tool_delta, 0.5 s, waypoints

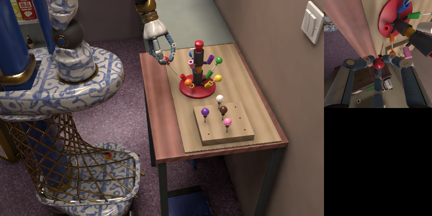R -17 756 1060, 30 85 -44, 73 -50 -47, 21, tips 0 -18 147, 17 10 146, -15 9 146. Base. Camera 916, -3 69 73, 100 4 0

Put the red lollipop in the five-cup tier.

R523485498498500511485t500506497i493495496m507496497 B500500500
